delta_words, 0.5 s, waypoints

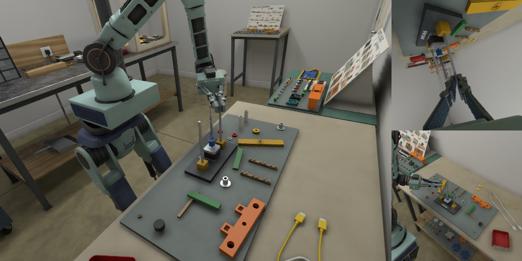R 51 301 609, 13 14 -98, 99 0 13, 7. Base. Camera 475, -4 53 84, 100 7 0

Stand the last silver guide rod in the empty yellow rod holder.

R down 10 near 1 close 7 B500500500
